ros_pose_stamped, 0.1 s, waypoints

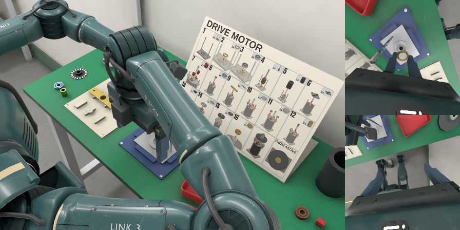R 293 -196 1072, 0 0 -100, 0 -100 0, 110. L 440 -69 887, 0 0 -100, -70 71 0, 29. Base. Camera 39 -546 1587, 48 49 -73, 72 -70 0
right_pose: {position: {x: 0.2927, y: -0.1965, z: 1.0725}, orientation: {x: 1.000, y: 0.000, z: 0.000, w: 0.000}}
right_gripper: {position: 0.1100}
left_pose: {position: {x: 0.4405, y: -0.0693, z: 0.8872}, orientation: {x: 0.379, y: -0.925, z: 0.000, w: 0.000}}
left_gripper: {position: 0.0288}
base: {forward: 0.0000, left: 0.0000, turn_left: 0.000}

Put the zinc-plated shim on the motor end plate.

right_pose: {position: {x: 0.2928, y: -0.1962, z: 1.0725}, orientation: {x: 1.000, y: 0.000, z: 0.000, w: 0.000}}
left_pose: {position: {x: 0.4446, y: -0.0716, z: 0.8477}, orientation: {x: 0.395, y: -0.919, z: 0.004, w: -0.001}}
left_gripper: {position: 0.0250}
base: {forward: -0.0006, left: -0.0003, turn_left: 0.000}
